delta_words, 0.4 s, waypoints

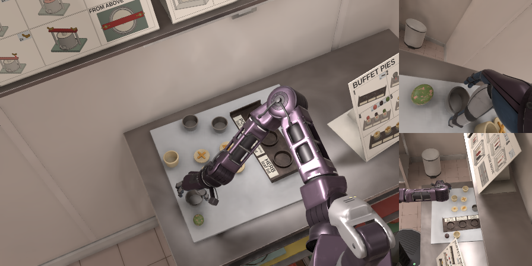R -134 1320 655, 0 100 1, -97 0 26, 72, tips 13 -3 105, 20 82 105, 5 82 105, -8 34 55, -18 33 50. Base. Camera 1374, -7 83 56, 100 9 0

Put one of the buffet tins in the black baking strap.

R down 12 near 1 tipaway 0 close 1t500500500i500500501m500500500r500500500l500500500 B500500500
